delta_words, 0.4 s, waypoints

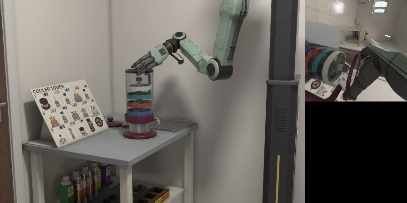R -60 216 2121, -81 56 16, -19 0 -98, 115, tips 20 -21 143, 28 132 145, 5 132 148, -16 125 146. Camera 548, 0 17 98, 100 1 0

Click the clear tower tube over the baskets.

R right 2 down 2 tipaway 0t497516503i497479506m500485502
